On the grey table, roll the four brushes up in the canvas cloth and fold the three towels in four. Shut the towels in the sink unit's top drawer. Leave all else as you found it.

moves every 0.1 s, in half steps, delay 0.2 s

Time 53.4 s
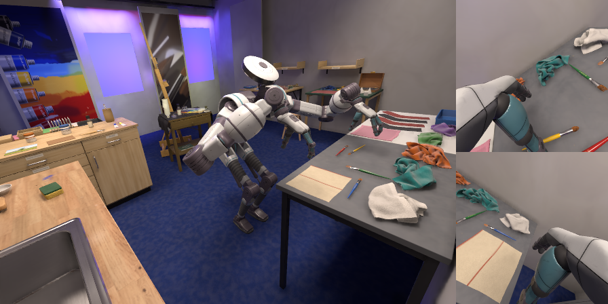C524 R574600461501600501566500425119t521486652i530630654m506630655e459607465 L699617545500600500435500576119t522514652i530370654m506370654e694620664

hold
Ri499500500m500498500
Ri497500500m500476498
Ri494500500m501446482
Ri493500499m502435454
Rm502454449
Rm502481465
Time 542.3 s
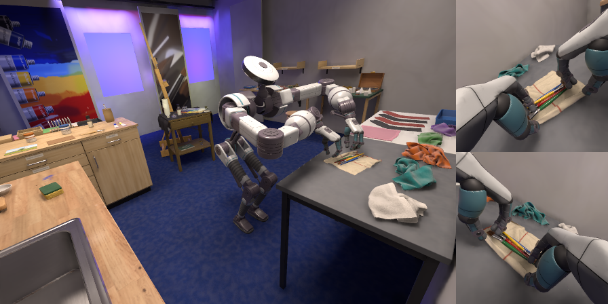C524 R645640524510599499557494418023t521536653i530580655m506580655e544591462 L678638539489599490473506596021t521463653i530421655m506421654e696569682

L486506497498496502500
L494502498
R500500500500498500500 L498498498500498500500
hold
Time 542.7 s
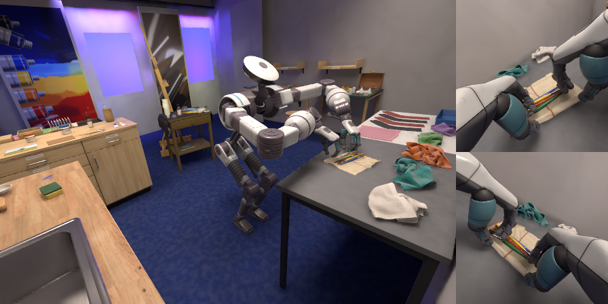C524 R644640525510599498558493419023t521536653i530580655m506580655e544591462 L675640537488599488470508595022t521463653i530421655m506421654e696570681

hold
R500502500 L500502500
R500506500 L502506500
R500508500 L500510502
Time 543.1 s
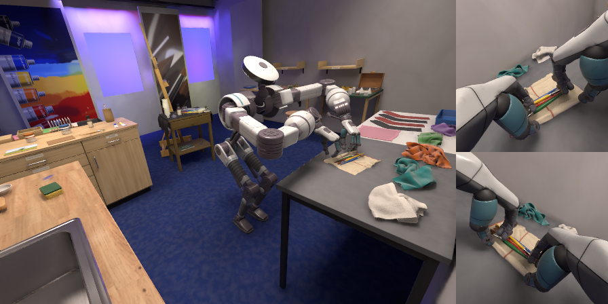C524 R644640524510599499558493419023t521536653i530580655m506580655e544591462 L674640537489599488469508595022t521463653i530421655m506421654e696570680

R500510500 L500512502
R500514500 L500514502
R500516500 L500518500
R500516500 L500518500
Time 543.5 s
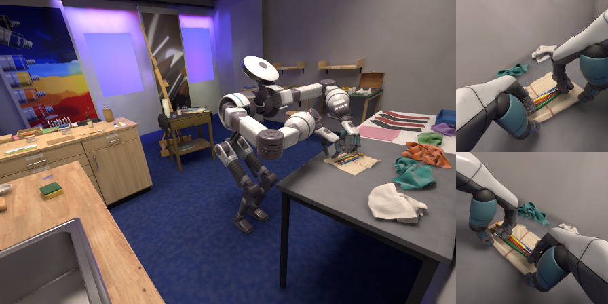C524 R644642524510599499558493419023t521536653i530580655m506580655e544592462 L675641537489599488469508595022t521463653i530421655m506421654e696570680

R500516500e500504500 L500518500
R500516500e500502500 L500514502e500498498
R500512500 L498512502
R500508500 L498508500
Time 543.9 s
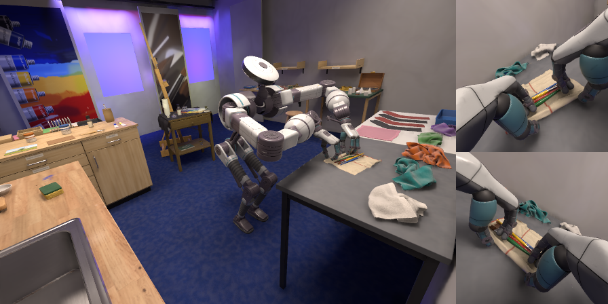C524 R644646524510599499558493419023t521536653i530580655m506580655e543594463 L674645538489599488469508595022t521463653i530421655m506421654e697572680

R500506500 L500508500
R500504500
hold
Rt500499500
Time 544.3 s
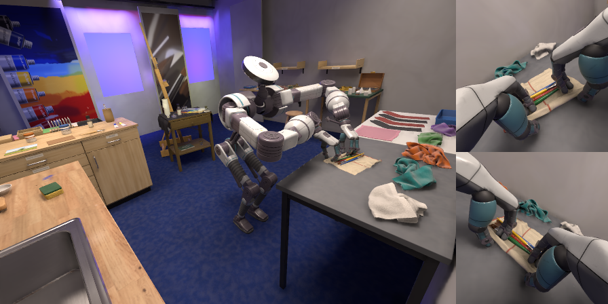C524 R644647524511599498558493419023t521536653i530580655m506580655e543595463 L674647538489599488469508595022t522463653i530421655m506421654e697571680

Lt499500500
Rt500502500i500499500m500498500 Lt499498500i500503500m500501500
Rt500505500i500495500m500495500 Lt499495500i500506500m500505500
Rm500495500 Lt500494500i500506500
Rt500506500i500495500m500495500 Lt500494500i500506500m500505500
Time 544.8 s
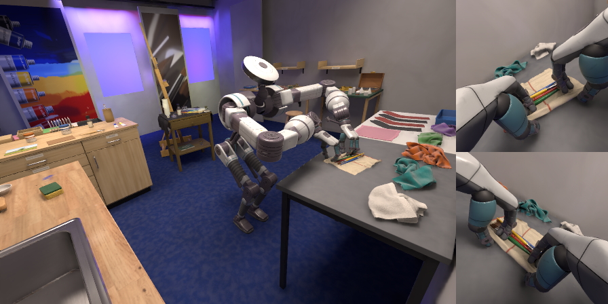C524 R644647525510599499558493419022t522537653i530580655m506579655e543595463 L674647538489599488469508595020t522463654i530423655m506421654e697571680

Rt500505500i500495500m500495500 Lt500494499i500506499m500505500
Rt500506500i500495500m500495500 Lt500494499i500507499m500505500
Rt500506500i500495500m500495500 Lt500495500i500506500m500505500
Rt500507500i500495500m500495500 L500502500t500496500m500505500
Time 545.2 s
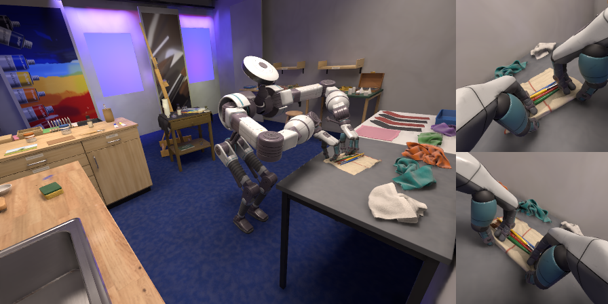C524 R644647525510599499558493419010t522542654i530573655m506572655e543595463 L674647538489599488469508595006t522456653i530431655m506428654e697571680

Rt499507499i500494500m500494500 Lt500496500i500505500m500505500
Rt499508499i500494500m500494500 Lt500495500i500505499m500506500
Rt500508499i500494499m500494499 L500504500500500500500t500494500m500506500
Rt500505499m500498499 L500504502t500498499i500503499m500506499
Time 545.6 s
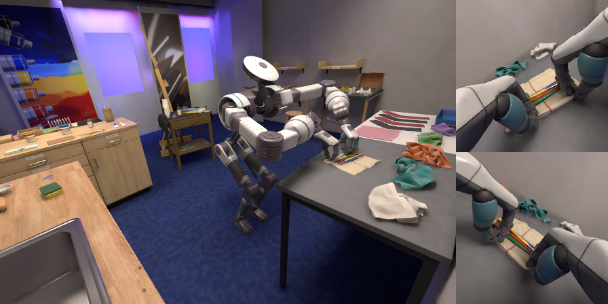C524 R644647524511599499558493419000t522549654i530566655m506565655e543595463 L674647538489599488470508595000t522453654i530435656m506433655e697571680

Rt500508498i500493498m500498499 Lt500490497i499509497m500503498
Rt501514495i499490496m500496498 Lt501484494i499513495m501504497
R500502500t502518493i499487495m500494497 Lt502478493i499516494m501505497
Lt502479493
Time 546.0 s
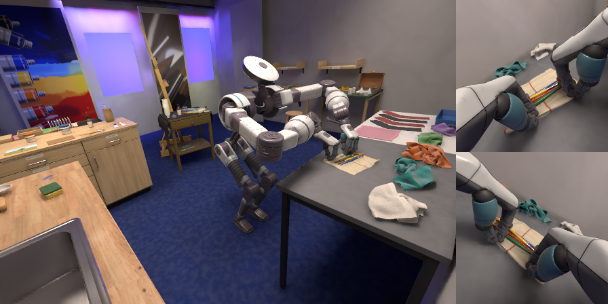C524 R644647525510599499558493419000t521552654i530564655m506562654e543595463 L674647538489599488470508595000t521452654i530435656m506437654e697572680

hold
hold
hold
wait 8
R500502500
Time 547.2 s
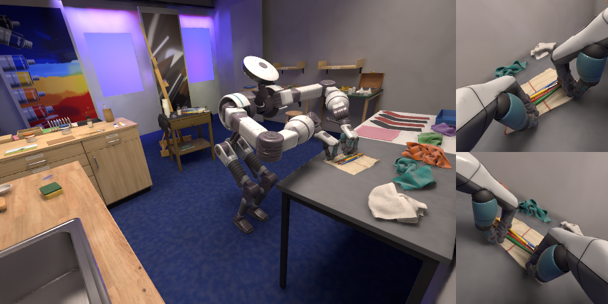C524 R644647525511599499558493419000t520553653i530564655m505560653e543595463 L674647538489599488470508595000t521452654i531436655m506438654e697572680

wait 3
R502500498 L500500498502500500500
R502498496502500502500 L502498496
R502496496504500502500 L502496496502500502500
R500492496504500502500 L502492496504500502500t502482494i498513495m500503498
R500492496504500502500 L500490496t501487496i498510496m500502499
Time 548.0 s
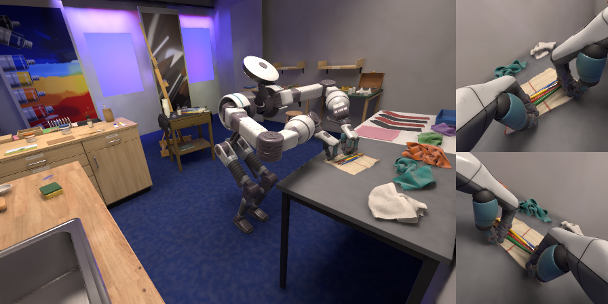C524 R644647524510600499558494419000t520553653i530564655m505560653e543595463 L674647537489599489469507595000t521452654i531436655m506438654e697571679

R502490496504500502500 L500490496504500500500t501489497i498509497m500501500
R502492496504500500500 L500492496506500502500
R502490496504500500500 L502492496506500502500
R500492494506500502500 L502492496504500502500m500502499
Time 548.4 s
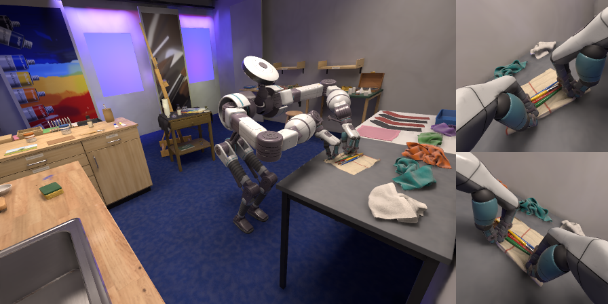C524 R645645524508600503558497419000t520553653i530564655m505560653e542594462 L675644537487599493469503595000t520451654i530435656m506437654e697569677

R502492496 L502492496504500500500
R502494496 L502494496504500500500
R502496498502500500500t501499500i500499499m500505501 L500494496
R500496498i500500499 L500496498502500502500
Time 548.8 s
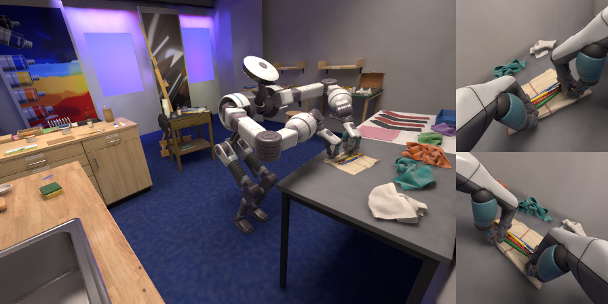C524 R645643523507600505558500419000t520553653i530564655m505560653e541594462 L675643536486599496469500595000t520451654i530435656m506437654e698568675

R500498498t501499500
Rt501502499m500501500
Rt501503499i500498499m500499500
Rt501504499i500497499
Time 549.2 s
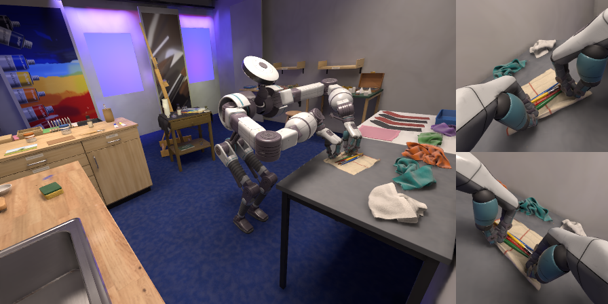C524 R645643522507600506558501419000t520552653i531565655m505564654e541594462 L675642536485599496469499595000t520451654i530435656m506437654e698568674

Rt501503499
Rt501497500i500503500m500505500
R500500502t501486500i500514501m500510500
R498498502t501479501i501519501m501514500 L502498498502500500500
R498498502498500500500t500482500i499516500m501516500 L502496496504500500500
R498496502496500500500t500491500i499508499m500512500 L500496496504500502500
R498496504496500498500 L500496496504500502500
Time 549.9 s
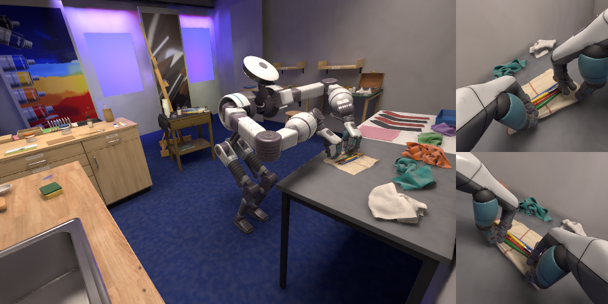C524 R645643523507600506558501419016t521540653i531578655m506574654e541594462 L675642536485599497469499595000t520451654i530435656m506437654e698568674

R498496504496500498500 L502496496504500502500
R498496504496500500500 L502494496504500502500
R500496504496500500500e508488501 L502496496506500500500
R500496504496500498500 L502496496506500500500e501484484
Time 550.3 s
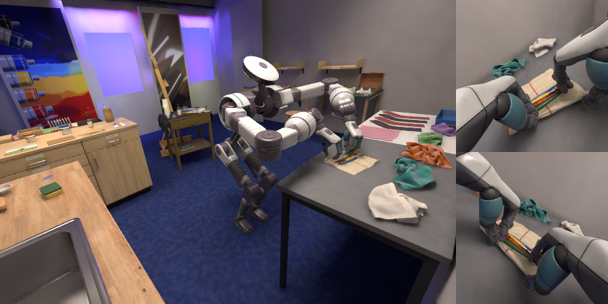C524 R644642523508600503558498419034t521531653i530586654m506585654e541593462 L675641535484599500469495595000t520451654i530435656m506437654e698567672

R498496504496500498500 L500496494504500502500e501486484
R498496504 L500494494504500502500
R500496504496500500500 L502494496
R498500502 L502500498504500500500
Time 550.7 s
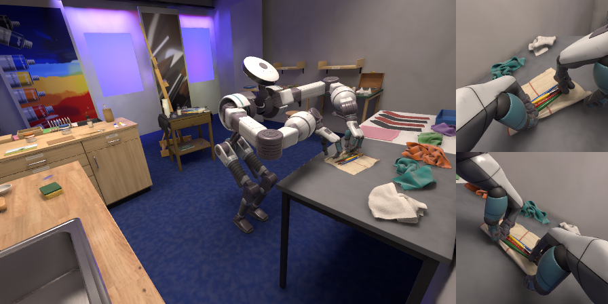C524 R644641524510600500558495419035t521530653i530586654m506585654e543591462 L676640534483598503470491595000t520451654i530435656m506437654e699564669

R498498502498500500500
L500498498
hold
hold
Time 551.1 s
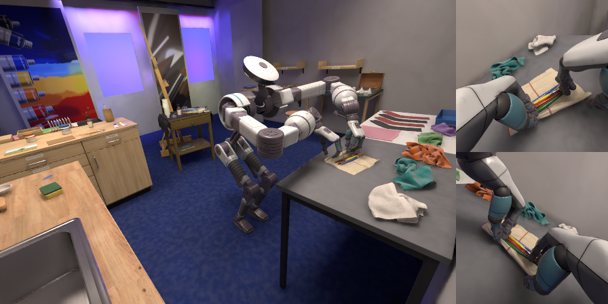C524 R644641524510600499558493419035t521530653i530586654m506585654e543591462 L676640534482598505470489595000t520451654i530435656m506437654e699563668

hold
R500500500498500498500
hold
R500500502496500498500
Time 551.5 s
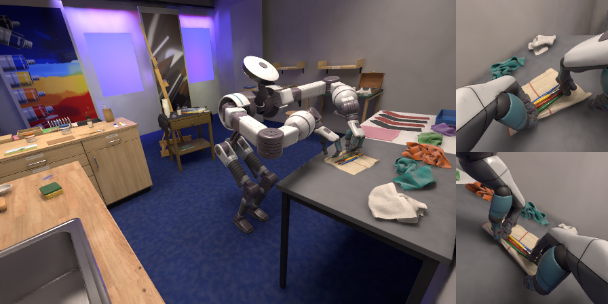C524 R644641524510600499558493419035t521530653i530586654m506585654e544591462 L676640534482598505470489595000t520451654i530435656m506437654e699563668

R500500504
R498502504494500498500
R498502504492500497500
R498502504492500497500
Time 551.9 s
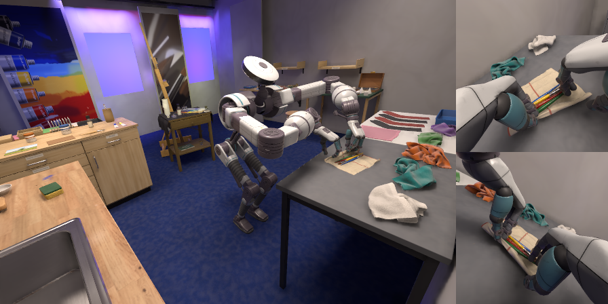C524 R644641525511599496558490419035t521530653i530586654m506585654e544591462 L676640534482598505470489595000t520451654i530435656m506437654e699563668

R500502504492500497500
R500504504492500497500
R500504504494500498500
R500504502494500498500
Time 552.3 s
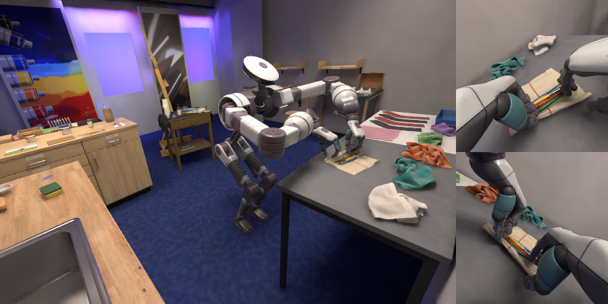C524 R644641525513599490558484420035t521530653i530586654m506585654e546591463 L676640534482598505470489595000t520451654i530435656m506437654e699563668

R500504502492500497500
R500506502492500497500
R500506502492500497500e510494503
R498506502494500498500e510494505
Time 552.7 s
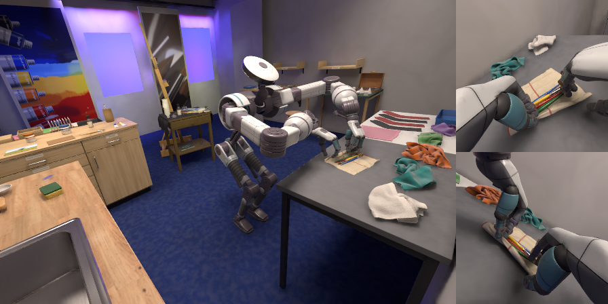C524 R644642525516598485558479421035t521530653i530586654m506585654e548591464 L676640534482598505470489595000t520451654i530435656m506437654e699563668

R498506502492500497500
R500506502492500497500
R502508502494500498500
R500510500496500498500
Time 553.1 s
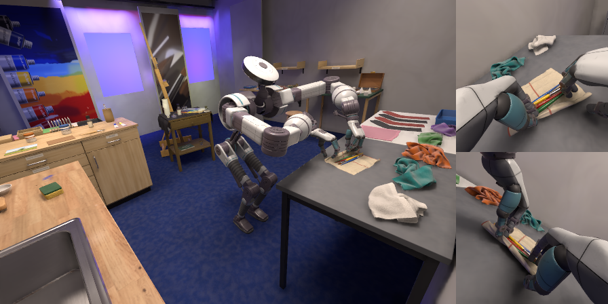C524 R643643525517597480557474422035t521530653i530586654m506585654e550590465 L676640534482598505470489595000t520451654i530435656m506437654e699563668

R500512498
R500510498
R500508500
R500506500 L500500500502500502500
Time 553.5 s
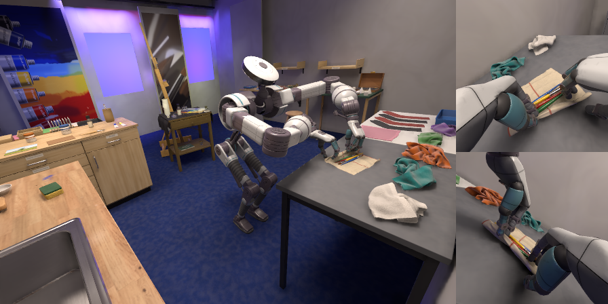C524 R644645525519596478557471423035t521531653i530586654m506585654e551591465 L676640534482598505470489595000t520451654i530435656m506437654e699563668

hold
L500500500500500500500
Rt501498500
hold
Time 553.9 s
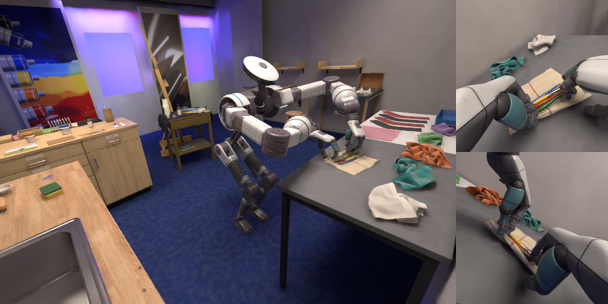C524 R643645526518596478557471423034t521531653i530586654m506585654e551592465 L676640534482598506470489595000t520451654i530435656m506437654e699563667

Rt500500501
R502506498t500503500i500496500m500496500 L502502498
R502506496t500504500
R502508494t500505500i500495500m500496500
R504508494i500495500m500496500
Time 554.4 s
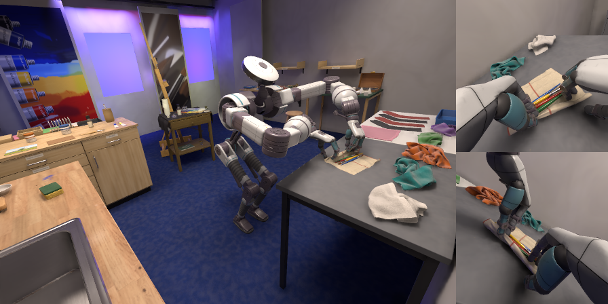C524 R643645526518596478557472423031t521532653i530584654m506583654e550592465 L676640534482598506470489595000t520451654i530435656m506437654e699563667

R502508494t500504500i500495500m500496500 L500500500
R502508494t500504500i500495500m500496500
R503508492t500505500i500495500m500496500
R505508492t500505500i500495500m500496500
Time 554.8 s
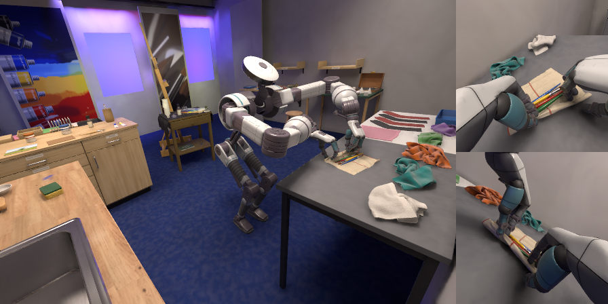C524 R644646525518596478557472423022t521536653i530577655m506578654e550592465 L676640534482598506470489595000t520451654i530435656m506437654e699563667

R504508494t500505500i500495500m500496500
R502508494t500505500i500495500m500496500
R502508494t500505500i500495500m500496500
R502508494t500505500i500495500m500496500e500496500
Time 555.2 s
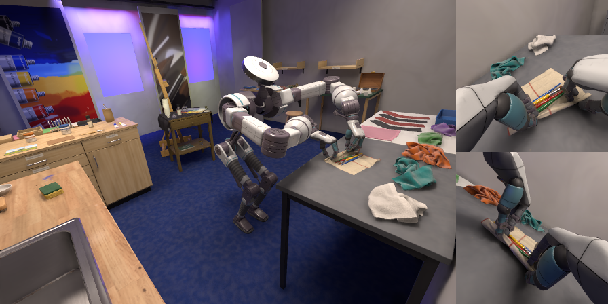C524 R644646524518596478557472423011t522541653i530571655m506573654e550592465 L676640534482598506470489595000t520451654i530435656m506437654e699564667

R502508496t499505500i500494500m500496500
R502508496t499505500i500494500m500495501
Rt499506500i500494499m500495500
Rt500506500m500495500
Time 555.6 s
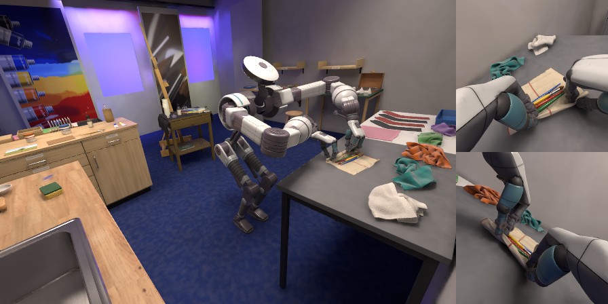C524 R645646523519596478557472423000t522546654i530565656m506567655e549591465 L676640534482598506470489595000t520451654i530435656m506437654e699563667

Rt500505498i500495498m500498499
Rt501512496i499491497m500497499
Rt501518494i499487495m501495498
Rt502521493i498485494m501495498
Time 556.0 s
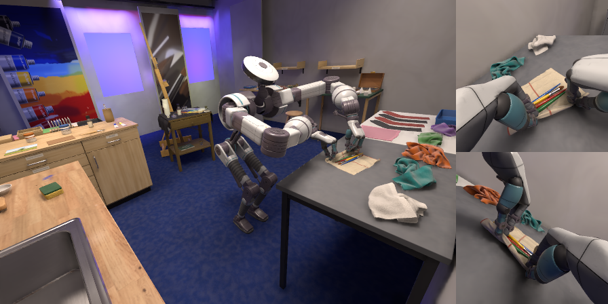C524 R645646523519596478557472423000t522547654i531564655m506563654e549591465 L676640534482598506470489595000t520451654i530435656m506437654e699563667

hold
hold
Rt502520493 L502502498
R500504496502500502500 L502502496502500500500
R502502494504500502500 L502500494504500502500
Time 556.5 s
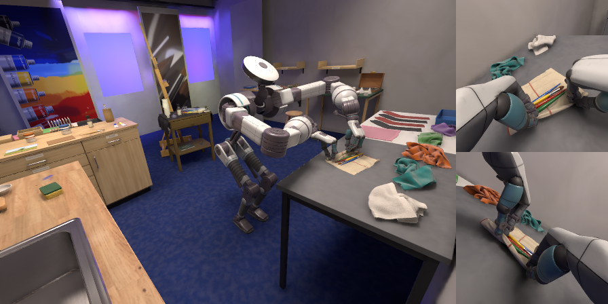C524 R645646523519596478557471423000t521548654i529565655m506561654e549591465 L676640534482598506470489595000t520451654i530435656m506437654e699563667

R503498492506500502500 L505500492504500502500
R502496494508500505500 L505500490504500502500
R502492494510500505500 L505502490506500502500
R502492494512500505500 L505500490506500502500
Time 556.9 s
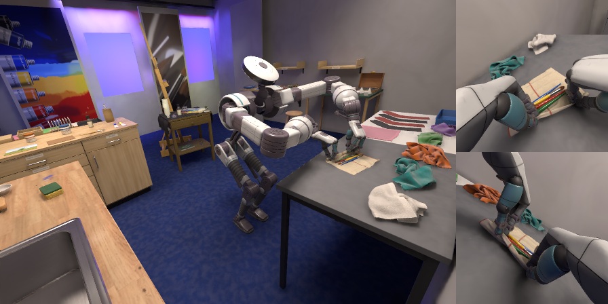C524 R645646523517597481557474422000t521548654i529565655m506561654e548591464 L676640533481598508470487594000t520451654i530435656m506437654e699563666

R503492492512500503500 L505500490506500502500
R503492492512500503500 L503500492506502500500
R503492492512500505500 L503500492506500500500
R505494492510500505500 L502500494506500502500
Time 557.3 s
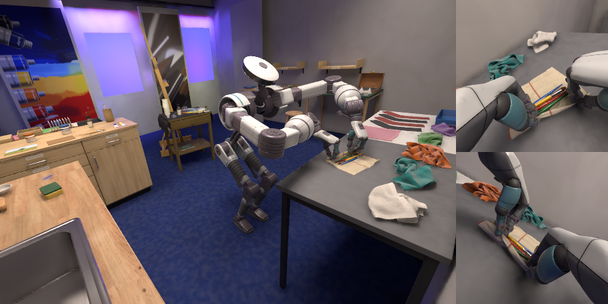C524 R645645522514598488558482420000t521548654i529565655m506561654e545592463 L677640531479597511470483594000t520451654i530435656m506437654e700562662

R505494492510500505500e490494495 L502500494506500502500
R504494494512500503500e488494495 L502502494506500502500
R503494492512500503500 L502500494506500502500
R503498492510500505500 L502500496506500502500
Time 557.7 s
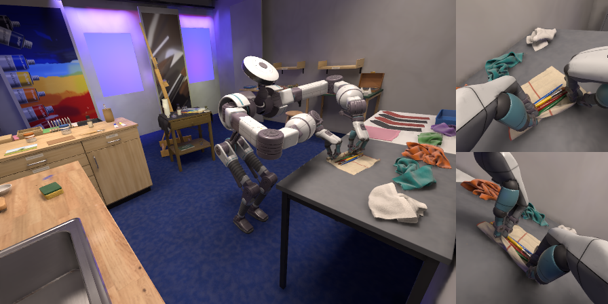C524 R646643520510599497558491419000t521548654i529565655m506561654e542591462 L678640530478596516471478593000t520451654i530435656m506437654e700561657

R503498492510500505500 L502500496506500502500
R505498492512500505500 L502500494506500502500
R503498490512500505500 L502500494506500502500
R505498490512500503500 L500502496506500502500e499488484
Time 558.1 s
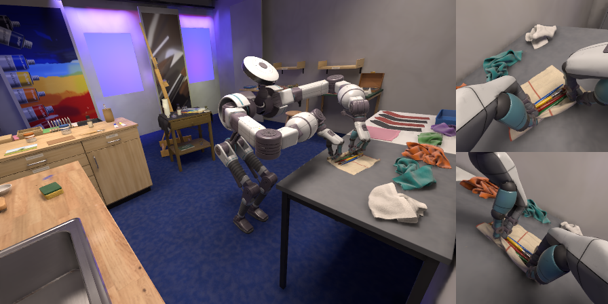C524 R647643519508600504558498419000t521548654i529565655m506561654e541591461 L678640529476595520471474592000t520451654i530435656m506437654e700561655

R505496490510500503500 L500502496506500502500e499488484
R503498490510500505500 L502500496506500500500e501494488
R503498490512500505500 L502502496506500502500e501500486
R505498490512500503500 L502500494506500502500
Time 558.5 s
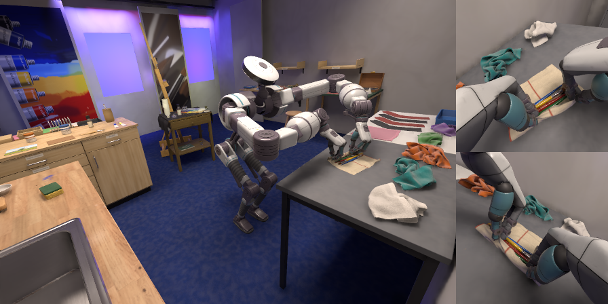C524 R647642518505599512558507419000t521548654i529565656m506561654e538592460 L678640528475594524472469591000t520451654i530435656m506437654e700559652

R503502490512500505500 L502502496506500502500
R505496488510500505500 L502498494506500502500
R505498490510500505500 L500502496506500502500
R505500492510500503500 L500502496506500500500
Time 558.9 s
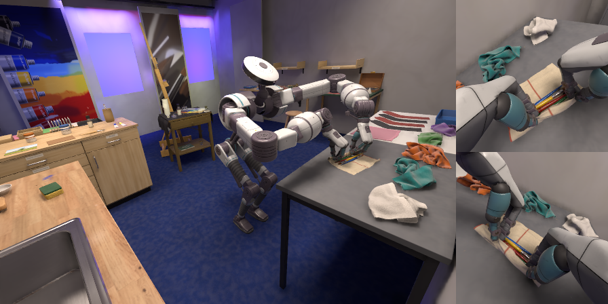C524 R648642516501598521558516420000t521549654i529565656m506562654e536593460 L679640528473592528472465589000t520451654i530435656m506437654e700559648

R503500490512500503500 L502502496506500502500
R503500490512500505500 L502500494506500502500
R503500490512500505500 L502502496506500502500
R505500492510500505500 L502502496
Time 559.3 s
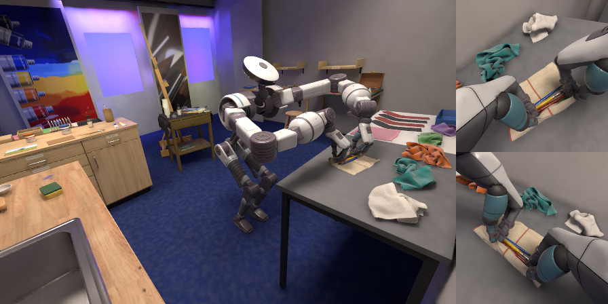C524 R648642514499596528557524421000t521549654i529565656m506562654e535594460 L679640527471590532473460588000t520451654i530435656m506437654e700558644

R503502492510500503500 L502502496506500502500
R503502492510500503500 L500500496506500502500
R503502490512500505500e496500500 L500502494506500502500
R505500490512500505500 L502502496506500502500
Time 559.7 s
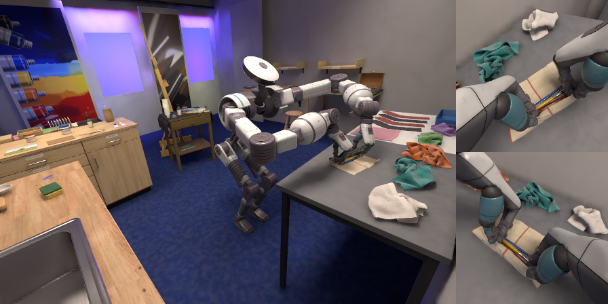C524 R649642513496593536556532424000t521549654i529565656m506562654e534596460 L679641526470589535473457586000t520451654i530435656m506437654e700558641

R505500492512500505500 L502502496506500502500
R502504494510500505500 L500502496506500502500
R503504492510500503500 L502502496506502502500
R503504492512500503500 L502502496506502502500
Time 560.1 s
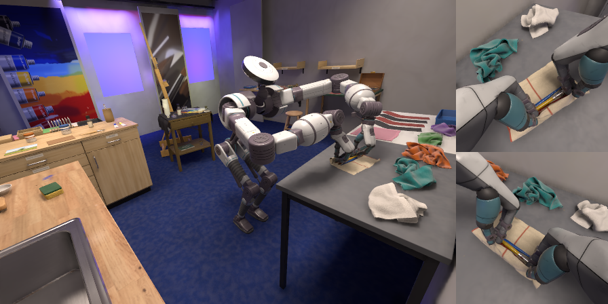C524 R650642512492590543555540427000t521549654i529565656m506562654e534596460 L680641525468587539474453584000t520451654i530435656m506437654e700558638

R503502492512500505500 L502502496506500502500
R502502494510500505500 L502502496506500500500
R503502492510500505500 L502502496506500500500
R502504494510500503500 L500502496506500502500
